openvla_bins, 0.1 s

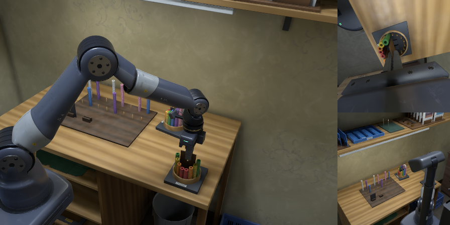R 72 153 1086, -5 83 56, 39 -49 78, 3. Base. Camera 831, 5 -83 -55

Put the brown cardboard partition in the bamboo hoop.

128 130 130 128 128 128 0 128 128 128
